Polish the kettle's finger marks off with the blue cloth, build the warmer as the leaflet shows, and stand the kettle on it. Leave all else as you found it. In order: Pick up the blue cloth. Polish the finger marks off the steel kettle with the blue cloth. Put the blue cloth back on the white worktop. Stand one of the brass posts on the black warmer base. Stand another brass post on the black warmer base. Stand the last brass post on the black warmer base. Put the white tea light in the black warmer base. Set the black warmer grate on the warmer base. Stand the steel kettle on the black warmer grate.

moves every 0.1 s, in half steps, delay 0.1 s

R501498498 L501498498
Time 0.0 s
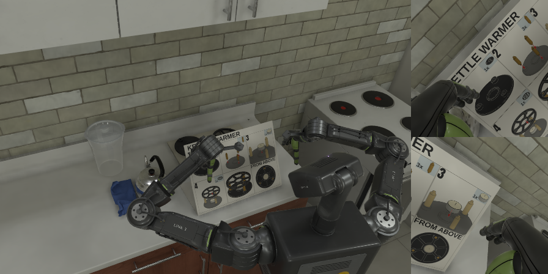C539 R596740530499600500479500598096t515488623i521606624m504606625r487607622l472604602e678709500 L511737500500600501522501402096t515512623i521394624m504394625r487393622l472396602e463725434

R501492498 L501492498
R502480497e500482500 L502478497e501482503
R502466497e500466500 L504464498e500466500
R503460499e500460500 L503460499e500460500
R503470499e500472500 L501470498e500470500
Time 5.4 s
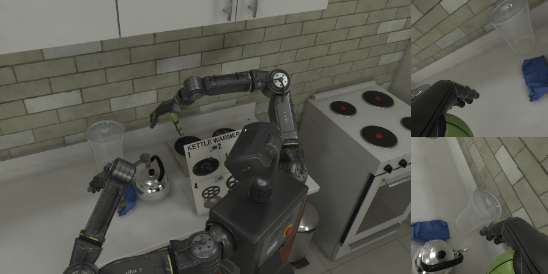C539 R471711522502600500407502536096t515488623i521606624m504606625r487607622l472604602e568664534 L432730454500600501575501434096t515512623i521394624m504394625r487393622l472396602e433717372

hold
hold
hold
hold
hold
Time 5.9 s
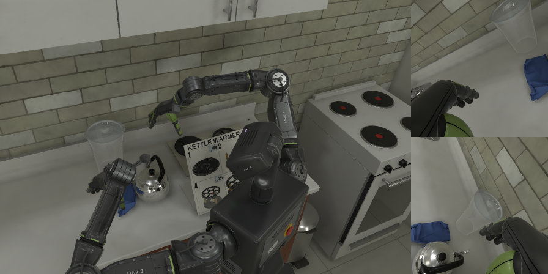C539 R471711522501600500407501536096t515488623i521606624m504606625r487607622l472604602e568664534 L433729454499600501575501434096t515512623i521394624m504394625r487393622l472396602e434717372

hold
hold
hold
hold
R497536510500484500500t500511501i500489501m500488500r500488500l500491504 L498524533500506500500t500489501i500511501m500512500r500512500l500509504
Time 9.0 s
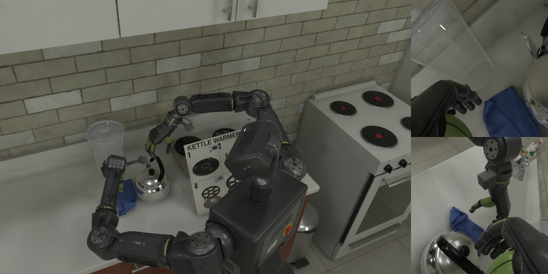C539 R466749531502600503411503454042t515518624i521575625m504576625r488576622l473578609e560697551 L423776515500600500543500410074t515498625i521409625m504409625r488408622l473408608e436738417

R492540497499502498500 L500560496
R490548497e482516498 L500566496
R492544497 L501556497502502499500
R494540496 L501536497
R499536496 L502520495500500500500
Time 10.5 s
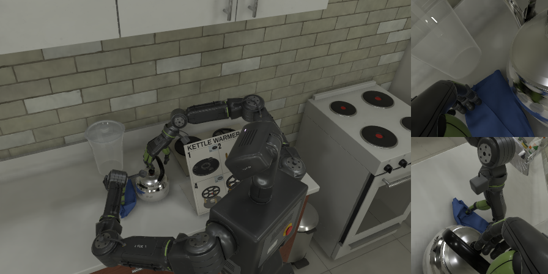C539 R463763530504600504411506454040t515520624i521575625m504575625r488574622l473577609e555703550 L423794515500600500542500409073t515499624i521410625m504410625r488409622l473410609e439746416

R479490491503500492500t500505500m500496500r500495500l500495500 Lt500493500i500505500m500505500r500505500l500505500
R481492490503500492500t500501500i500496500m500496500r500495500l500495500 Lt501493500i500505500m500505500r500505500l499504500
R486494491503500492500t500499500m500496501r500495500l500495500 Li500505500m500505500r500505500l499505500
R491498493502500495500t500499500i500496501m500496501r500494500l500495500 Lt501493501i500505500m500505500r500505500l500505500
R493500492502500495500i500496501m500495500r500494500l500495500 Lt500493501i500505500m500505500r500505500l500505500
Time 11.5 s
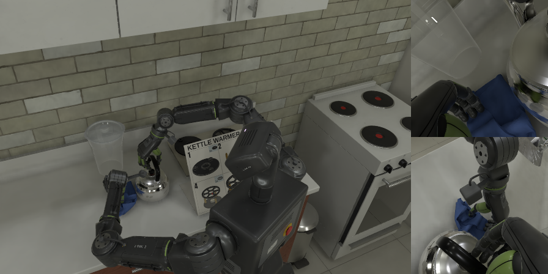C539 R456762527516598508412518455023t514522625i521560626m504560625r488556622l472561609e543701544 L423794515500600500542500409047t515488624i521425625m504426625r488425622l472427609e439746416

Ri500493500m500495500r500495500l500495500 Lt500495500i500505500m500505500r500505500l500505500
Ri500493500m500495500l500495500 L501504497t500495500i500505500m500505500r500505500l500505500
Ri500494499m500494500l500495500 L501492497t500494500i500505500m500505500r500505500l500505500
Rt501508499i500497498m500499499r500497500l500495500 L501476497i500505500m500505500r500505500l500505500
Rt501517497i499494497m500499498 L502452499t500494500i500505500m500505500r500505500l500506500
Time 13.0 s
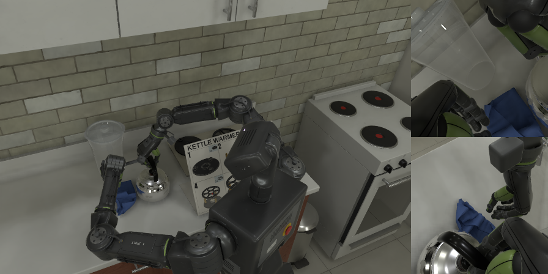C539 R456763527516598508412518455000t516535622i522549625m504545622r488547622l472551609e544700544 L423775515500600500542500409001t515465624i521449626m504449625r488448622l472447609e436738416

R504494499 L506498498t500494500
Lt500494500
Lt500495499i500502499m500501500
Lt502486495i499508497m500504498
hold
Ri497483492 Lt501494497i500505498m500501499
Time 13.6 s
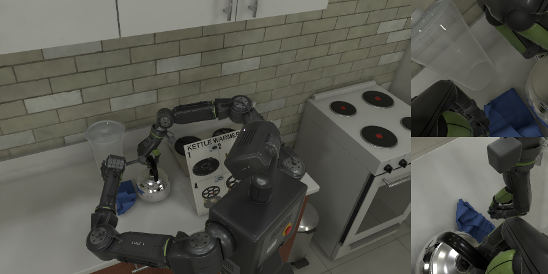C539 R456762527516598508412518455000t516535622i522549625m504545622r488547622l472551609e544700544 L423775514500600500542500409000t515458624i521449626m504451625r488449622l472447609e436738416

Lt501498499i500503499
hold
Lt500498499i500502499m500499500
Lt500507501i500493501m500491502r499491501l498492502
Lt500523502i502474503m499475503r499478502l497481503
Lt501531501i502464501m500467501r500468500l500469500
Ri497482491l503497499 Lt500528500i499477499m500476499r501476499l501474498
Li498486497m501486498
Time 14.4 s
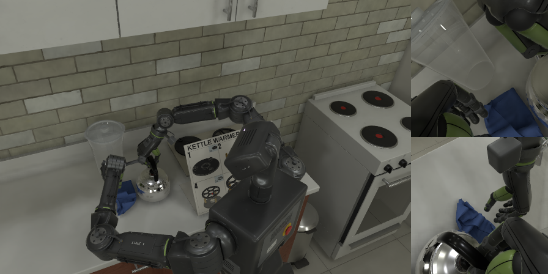C539 R456762527516598508412518455000t516535622i521549625m504545622r488547622l472551609e544700544 L423775514500600500542500409046t515483626i523421628m504423627r487423623l470422612e436738416

Lt500507499m500493499r500492499l502493498
Ll501496499
hold
Lr500499500
L502502499
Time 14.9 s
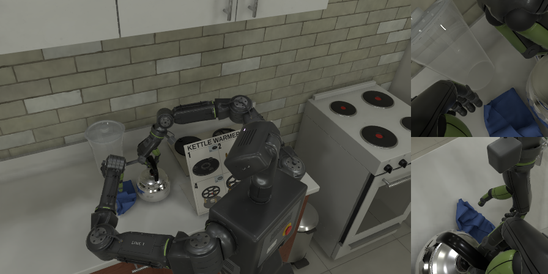C539 R456762527516598508412518455000t516535623i522548625m504545622r488547622l473551610e544700544 L423775514500600500542500409066t515494624i521413625m504413625r487412622l472410609e436738416

L501524497e502506499
L503548497
L502558495
L503556497
L502546499
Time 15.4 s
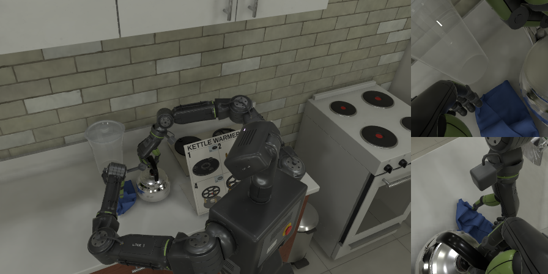C539 R456762527516598508412518455000t516535623i522548625m504545622r488547622l473551610e544700544 L423787514500600500542500409066t515494624i521413625m504413625r487412622l472410609e437743415

L502534499
L503520497
L503514497
L501512497
L502512499
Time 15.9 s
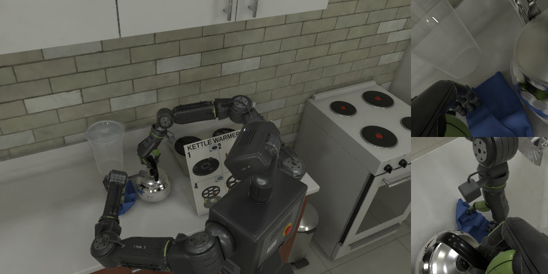C539 R456762527516598508412518455000t516535623i522548625m504545622r488547622l473551610e544700544 L423794514500600500542500409066t515494624i521413625m504413625r487412622l472410609e439746415

hold
L503506497
Rt501520493i497482491l501497499 Lt500495500i500505500m500505500r500505500l500505500
hold
Lt500495500r500505500l500505500
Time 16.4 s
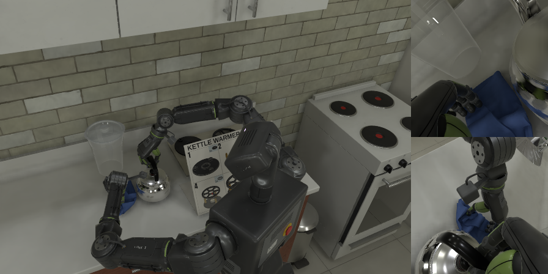C539 R456762527516598508412518455000t516534623i521548625m504545622r488547622l472551610e544700544 L423794514500600501542501409060t515491624i521416625m504416625r487416622l472415609e439746415

Lt500495500i500505500m500505500r500505500l500505500
Li500505500r500505500l500505500
Lt500496500i500505500m500504500r500505500l500505500
Lt500496500i500505500m500504501r500505500l500505500
Lt500496500i500505500m500504501r500505500l500505500
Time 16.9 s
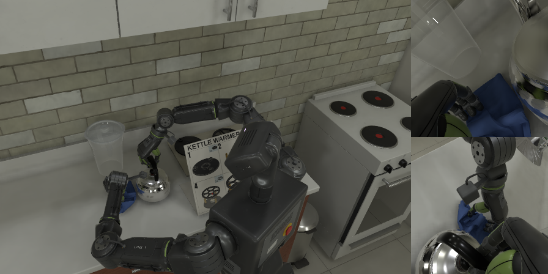C539 R457762527516598508412518455000t516534623i521548625m504545622r488547622l472551610e544700544 L423794514500600501542501409050t515487624i521421625m504422625r487423622l472422609e439746415

Lt500495500i500505500m500504500r500505500l500505500
Lt500495500i500505500m500505500r500505500l500505500
Lt500495500i500505500m500505500r500505500l500505500
Lt500495500i501505500m500504500r500505500l500505500
Lt500495500i501505500m500504500r500506500l500505500
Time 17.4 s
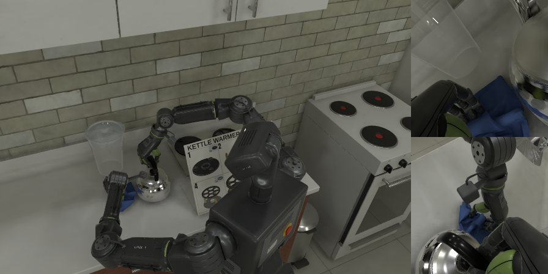C539 R457762527516598508412518455000t516534623i521548625m504545622r488547622l472551610e544700544 L423794514500600501542501409037t515481624i521429625m504429625r487431622l472430609e439746415

Lt500495500i500505500m500504500r500506500l500505500
Lt500495500i500505500m500504501r500506500l501505500
Lt500495500i500505500m500504501r500506500l501505500
Lt500495500i500505500m500504500r500506500l500505500
Lt500494500i500505500m500505500r500506500l500505500
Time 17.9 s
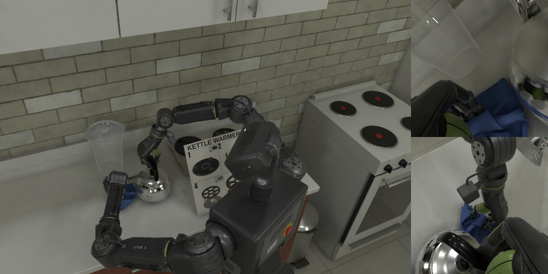C539 R457762527516598508412518455000t516534623i521548625m504545622r488547622l472551610e544700544 L423794514500600501542501409024t515474625i521436625m504436625r487440622l473438609e439746415

Lt500494500i500505500m500505500r500506500l500505500
Lt501494500i500505500m500504500r500506500l500505500
Lt501494500i500505500m500504500r500506500l500505500
Rt501519494l503497499 Lt500494500i500505500m500504500r500506499l500505500
Lt500493500i500505500m500504501r500506499l500505500
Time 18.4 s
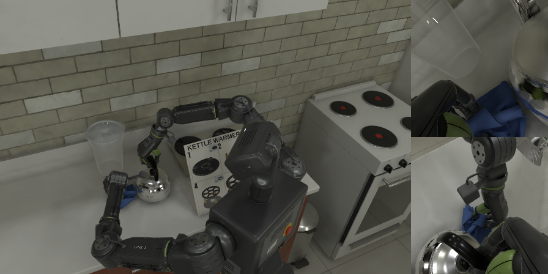C539 R457762527516598508412518455000t516534623i521548624m504545622r488547622l473551610e544700544 L423794514500600501542501409010t515468625i521443626m504442625r487449622l472446609e439746415

Lt500493499i500506500m500504500l500506500
Lt500496499i500506500m500505500
Li500507499m500506500
Lt500496499i500503499m500506500
Lt501487497i499507498m500502499
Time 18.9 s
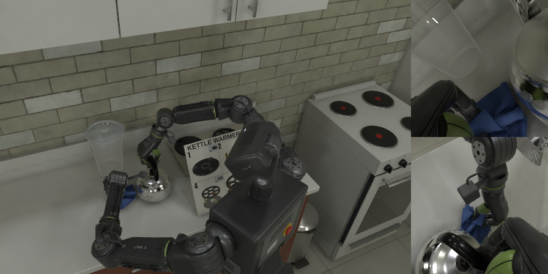C539 R457762527516598508412518455000t516534623i521547624m504545622r488547622l473551610e544700544 L423794515500600501542501409007t515470626i521448626m504447626r487453621l472451609e439746415

Rt501520493l501498499 Lt502475492i499512495m500504497
Lt504464486i498516493m501507495
Lt504463485i498518492
Lm501509496
Li493515493
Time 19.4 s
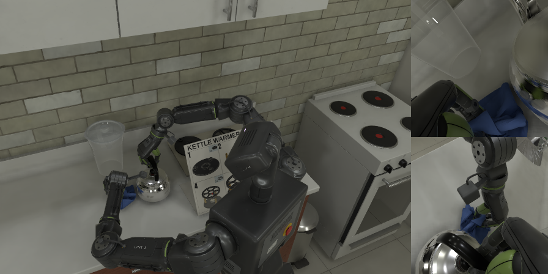C539 R457762527516598508412518455000t516534623i521547624m504545622r488547622l472551610e544700544 L423794514500600501542501409004t514466625i524449626m504445626r487453621l472452609e439746415

Li495518492
Li495518492
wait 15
Ri498482490
hold
hold
hold
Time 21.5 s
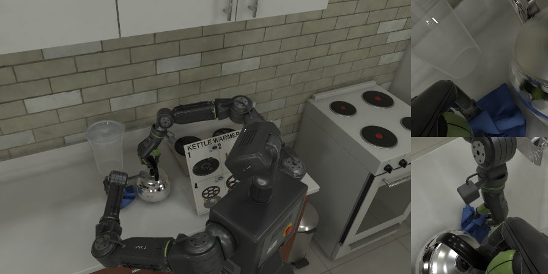C539 R457762527516598508412518455000t516534623i521546623m504545622r488547622l472551610e544700544 L423794514500600501542501409004t514466625i523448626m504445626r487453621l472452609e439746415

L501494497
L501478497
L499452498
L501430497
L504420499e488460509
L504424499e490460513
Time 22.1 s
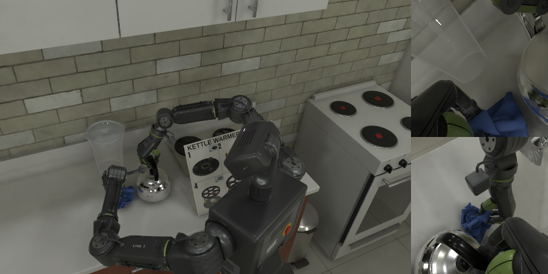C539 R456762527516598508412518455000t516534623i521545623m504545622r488547622l472551610e544700544 L423783514500600500542500409004t514465625i523448626m504445626r487453621l472452609e437740415

L502454499
L502484499
hold
hold
hold
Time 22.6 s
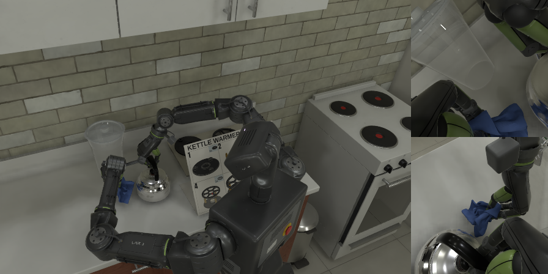C539 R456762527516598508412518455000t516534623i521545623m504545622r488547622l472551610e544700544 L423775514500600500542500409004t514465625i523448626m504445626r487453621l472452609e436737416

hold
hold
hold
hold
Ri498484492l501497499
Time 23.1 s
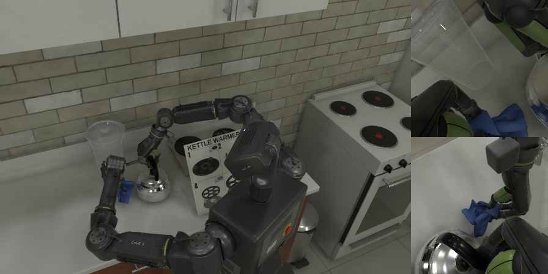C539 R456762527516598508412518455000t516534623i521545623m504545622r488547622l472551610e544700544 L423775514500600500542500409004t514465625i523448626m504445626r487453621l472452609e436737416

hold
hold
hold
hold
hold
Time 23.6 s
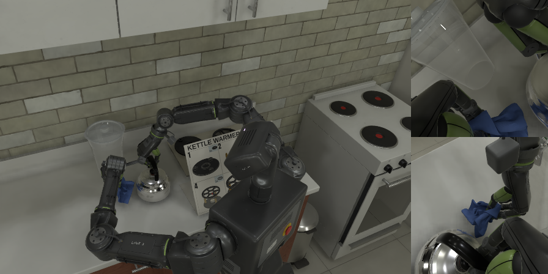C539 R456762527516598508412518455000t516533623i521546624m504545622r488547622l472550609e544700544 L423775514500600500542500409004t514465625i523448626m504445626r487453621l472452609e436737416

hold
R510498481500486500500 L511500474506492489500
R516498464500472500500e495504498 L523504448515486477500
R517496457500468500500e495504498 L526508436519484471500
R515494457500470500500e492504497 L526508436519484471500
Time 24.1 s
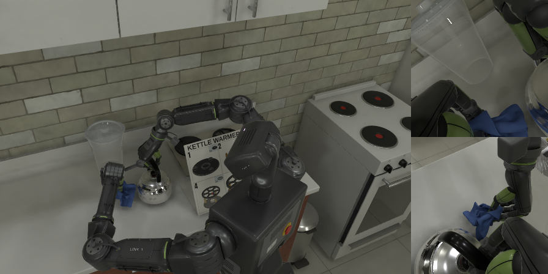C539 R459763521514598511421518442000t516535623i521545623m504545622r488547622l472550609e544701545 L427776506514599510550502413004t513465625i523448626m504445626r487453621l472452609e435742404

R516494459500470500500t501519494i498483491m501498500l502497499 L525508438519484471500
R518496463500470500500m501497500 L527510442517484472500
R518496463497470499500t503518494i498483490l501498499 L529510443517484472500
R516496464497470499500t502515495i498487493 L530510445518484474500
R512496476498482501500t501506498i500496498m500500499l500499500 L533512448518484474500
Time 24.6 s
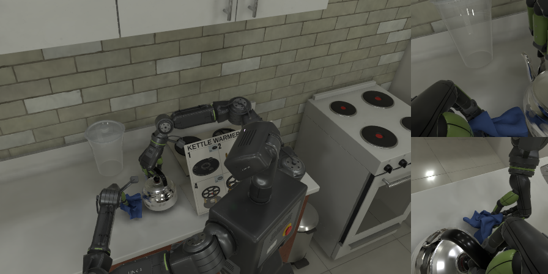C539 R462762511511599513441517421000t514536623i521543623m505544623r488547622l473548609e542703544 L435779491535589530563502422004t513465625i523448626m504444626r487453621l472452609e438748380

R505496491499494503500t500499500i500502501m500502500r500501500l500502500 L543514457516482476500
R502496499495500504500t500497500i500504501m500504500r500504500l500503500 L566520470506476487500
R502496499490500506500t500495499i500505500m500506500r500506500l500505500 L589528480496470500500
R502498499488500509500t500483500i501522500m499520502r500522500l500525500 L602530492491468506500
R502498499488502509500t500482500i500528498m499517502r500521501 L599526500492468507500
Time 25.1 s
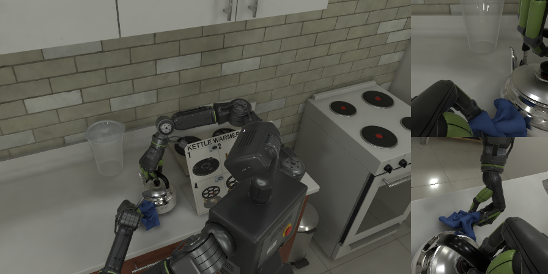C539 R462762509505600508442510419009t515528623i521552625m505553623r487555622l472557610e544705546 L453786483533584543580499440004t512465625i522448626m504443627r487452622l472452609e444756372

R501498497491500506500t500484501i499520500m499514502r500513500l500515500 L563514501495478504500
Rt500499501i499507501m500509501r500506499l500504500
Rt500507501m500506501 L502500499
hold
hold
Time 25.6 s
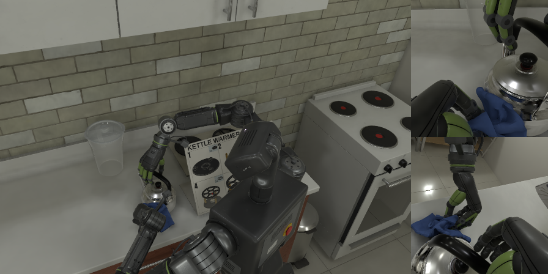C539 R462762509503600504442505419035t515521624i521571625m504570625r487571621l472573610e545707546 L461788484527585544585499448004t511465625i522449626m504443627r487452622l472452609e447763377

R504498500m500501500
R505498502
R505500502
hold
hold
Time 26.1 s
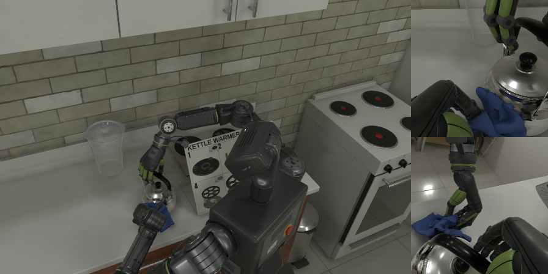C539 R462763509503600504442505419034t515523625i521571625m504571625r487571621l472573610e545707547 L461788484528586544585499448004t511465625i522449626m504443627r487452622l472452609e447762377

hold
R513498495500494500500 L505500502
R521500494500488500500 L507502508
R517506495e505498502 L508504510501500502500
R507512497 L508502510
R504522499 L508502510
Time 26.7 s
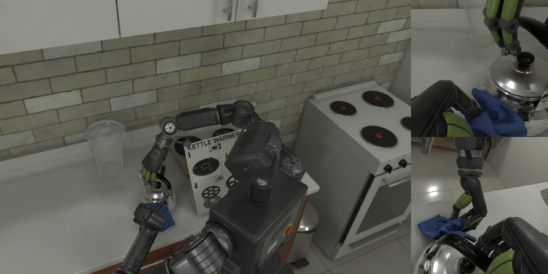C539 R465764508503600504446505416034t515523625i521571625m504571625r487571621l472573610e546707547 L462789485527586544585500448004t511465625i522449626m504443627r487452622l472452609e447764379

R502534499 L508502510502500499500
R502542499 L507502508e497500510
R502542499 L507502508
R504524499 L507500506
hold
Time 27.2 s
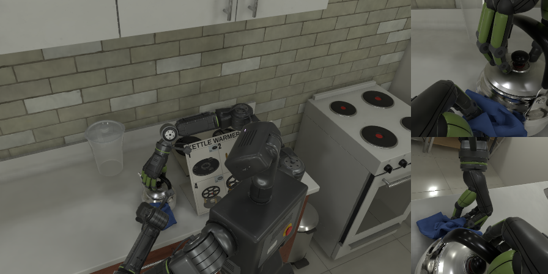C539 R464771508502600503446504416031t515523625i521569624m504569624r487571621l472573610e546712548 L463790487527585545585500448004t511465625i522449626m504443627r487452622l472452609e447765381

R506520504m500503502 L501500504
Rm500504502
Ri501504502
hold
Rm500505503 L508498503500502500500
Ri500505502 L504498505
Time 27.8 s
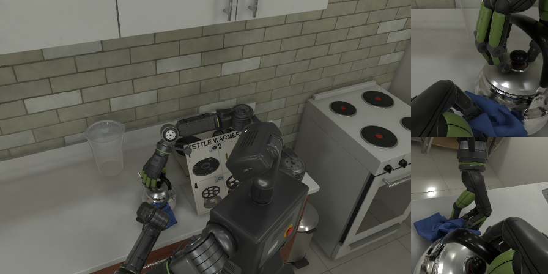C539 R464771508501600503446503416031t515523625i521568625m504569625r487571621l472573610e546712548 L464790487527585545585500448004t511465625i522449626m504443627r487452622l472452609e447765381

Rm499505502 L469498510
Ri500506501m499506502 L448498514
L498498512500500500500
Ri501507501 L544498502500502500500
L505498502502508499500
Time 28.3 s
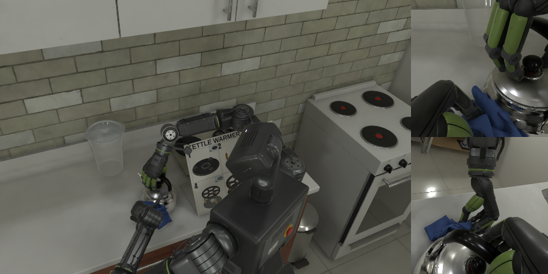C539 R464771508501600503446503416031t515523625i521568625m504569625r487571621l472573610e546712548 L461790488528585544585500447004t511465625i522450626m504443627r487452622l472452609e447765382

Rm500506503 L446498515504516499500
Ri501509501m500506502 L420498538505520496500
L437496548507522495500
L500498517507522495500
Ri500510502m500506503 L540498482507522495500
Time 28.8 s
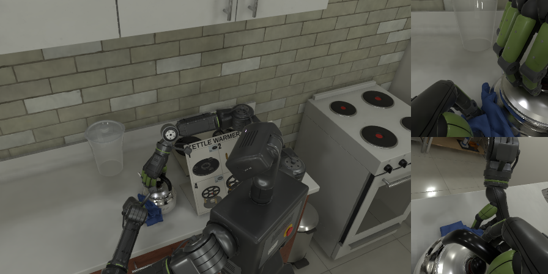C539 R464771508501600503446503416032t515523625i521569625m504570625r487571621l472573610e546712548 L449790495537583541575500434004t511465625i522449626m504443627r487452622l472452609e443758381

L512498497507524495500
L465498537506524493500
R507520502503498497500 L449498574504524494500
Rm500507503 L465498574505522496500
L503498512505522496500
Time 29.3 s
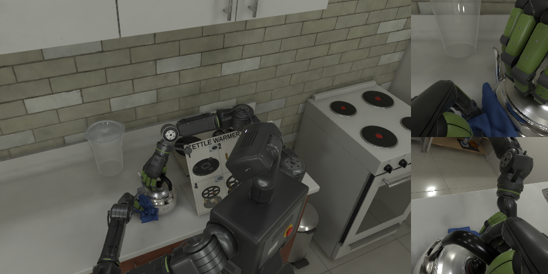C539 R464771508501600503446504416034t515522625i521572626m504570625r487571621l472573610e546712548 L445790502549579536559500419004t512465625i522449626m504444627r487452621l472452609e440755390

L527498464502522495500
Ri499505501 L509500494502524495500
L485500555504524494500
L486500589502524493500
Ri500505500m500507503 L497502579500522496500
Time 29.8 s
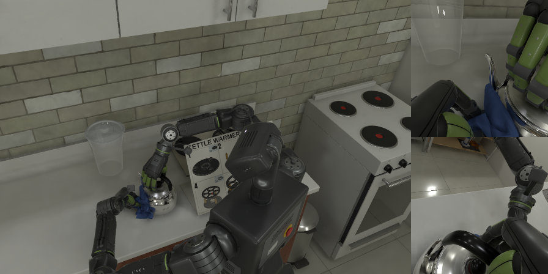C539 R465771508501600504446504416034t515523625i521572626m504571625r487571621l472573610e546712548 L443790507560576527541501409004t513465625i522449626m504444627r487453621l472452609e440755401

Rt501500500 L501500508501514497500
L505500453
Ri500498500 L509500490500502500500
Rt500502499i500498499m499504502 L508500548
Rt501509498i500495499m500501501 L507500551
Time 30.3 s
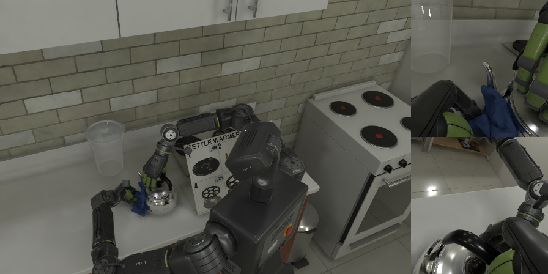C539 R464771508501600504446504416037t515521625i521575626m504570625r487571621l472573610e546712548 L443790512563574523533501406004t512465625i522449626m504444627r487453621l472452609e442756408

Rt501515497i500493499m500499500
Rt502520496i500491499m500497500 L508500503
Rt502524494i500488498m500495500
L507492495
Rt502520495i500490498r500496500l500496500 L507466480498494501500
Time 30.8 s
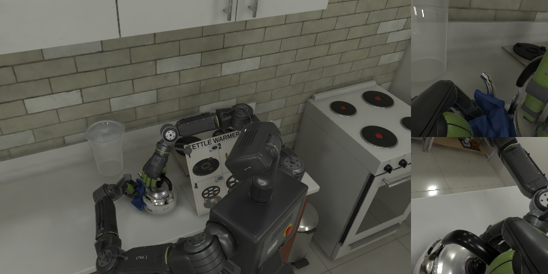C539 R465771508502600504446505416033t515525624i521573625m504571624r487571621l472573610e546712548 L443790517563574522533501406004t512465625i522449626m504444627r487453621l472452609e442756410

Rt501516496i500492498m500496499 L509446462498490501500
Rt501512497i500496499r500496500 L518460441497494499500
Rt501508498i500498500m500497500 L522484442
Rt500506499i500499500 L516500496
Rt500506499m500499500 L504504537497500499500
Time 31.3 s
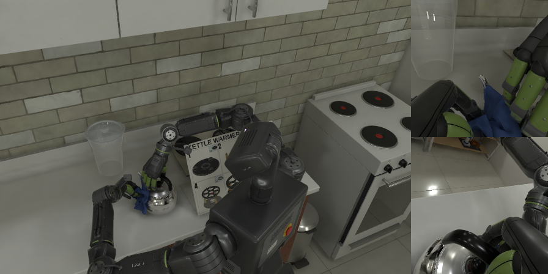C539 R465771508502600505446505416030t515525624i521570624m504570624r487567621l472569610e546712548 L445781506561575525538500407004t512465625i522449626m504444627r487453621l472452609e439753398

Rt500506500i500501501m500500501 L507504506496492501500
Rt500505500i500502501 L519504450497484503500
L539504424498480505500
Rl500499500 L545502439496478506500
Rt500503499r500499500 L520506492495480504500
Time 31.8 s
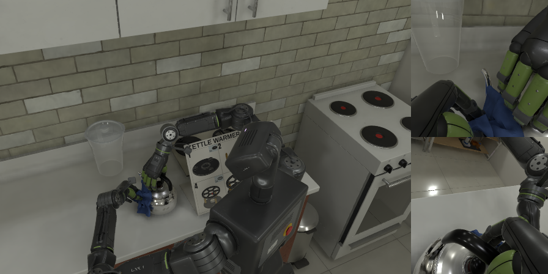C539 R465771508502600505446505416030t516525624i521569625m504570625r487567621l472569610e546712548 L448781499555577532549501413004t512465625i522449626m504444627r487453621l472452609e438751385

L495506532494480502500
Rt500503500l500499500 L509506507494480502500
L540504460495480504500
L566504444493480505500
Rt499502500i500502501 L567506458493480505500
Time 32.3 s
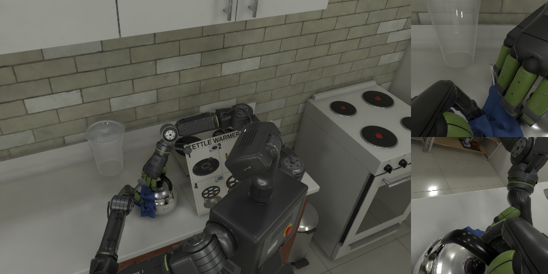C539 R465771508502600504447505416030t516525624i521569625m504569624r487566621l472568610e546712548 L451781495545581539566500425004t511465625i522449626m504443627r487452622l472452609e440753381

L518506497495480504500
L476504522494478502500
L503504507494478502500
L551502482495480504500
L580502475495482504500
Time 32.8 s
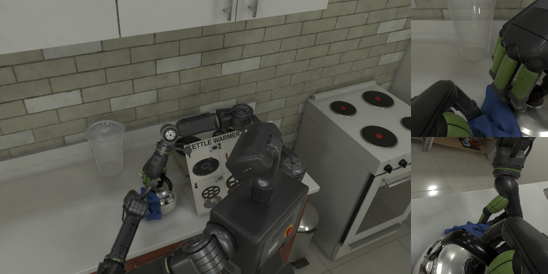C539 R465771508502600504446505416030t516524625i521569625m504569625r487566621l472568610e546712547 L455781493533584543580500439003t510464625i522449626m504443627r487452622l472452609e442757383

L569502484494482502500
Rt500503500 L504500494m500513494
L463502504
L496500506
L546500501t508470488i497516493m501512494
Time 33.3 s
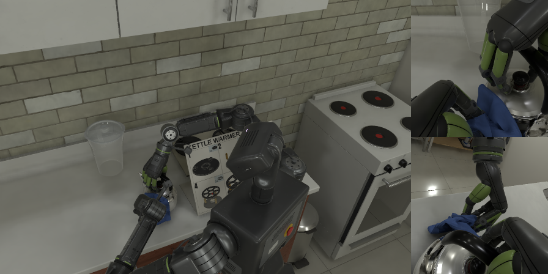C539 R465771508502600504446505416030t515524625i521569625m504569625r487566621l472568610e546712547 L460781490528585544585499447003t510464625i522450626m503443627r487452622l472452609e443760385

L546500501t509467486i497517492m502513494
hold
Lt508471489i497515494m502512495
Lt508468487i497516493m501513494
Lt508467486i496517493
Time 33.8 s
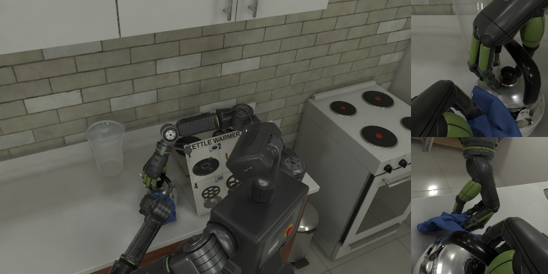C539 R465771508502600505446505416030t515524625i521569625m504569625r487566621l472568610e546712547 L467781490528585544585499447003t510465625i524451625m505443627r487452622l472452609e445763388

hold
hold
hold
hold
hold
R504506500t500501500i500504501m500501501r500501500l500501500 L502498482501498502500
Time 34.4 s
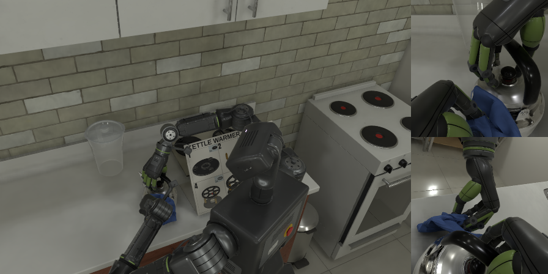C539 R465771508502600505446505416030t515524625i521569625m504569625r487566621l472568610e546712547 L467781490528585544585499447003t510465625i523451625m504443627r487452622l472452609e445763388

R504494500501498497500t500499500m500503501r500504500l500504500 L499502464
R507490502499486498500t500496499i500505500m500504500r500508500l500508500 L480524465t508470488i497515493
R511488500499476498500t500495500m500504500r500508500l500508500 L463542476t507478493i497510496m500510496
R509480501501482497500t500496500 L471530488t507482495i499509497m500509496
R504468500504492499500t500506500i500495500m500495500r500495500l500496500e493478494
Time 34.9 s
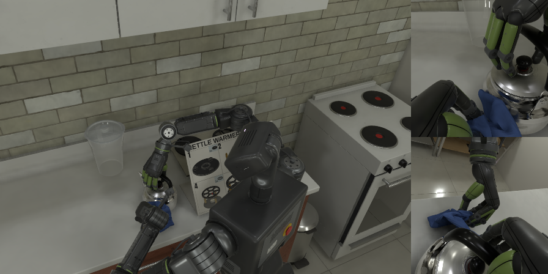C539 R466770509503600505456506410039t515520624i521574625m504574625r487574621l472576610e545712547 L461788483527586544585500448004t509465625i520449626m504443628r487452622l472452609e446761377

R504460505513498495500t500507500i500496500m500495500r500495500l500497500e489460489 L502498499
R507462506522500489500i500495500m500495500r500495500l500497500e483454483 Lt507480494
R503476503516502492500t500505500i500495500m500495500r500495500l500496499 Lm500509496
Rt500505500m500495500
R502500499500500500500i500495500m500495500r500495500l500495500
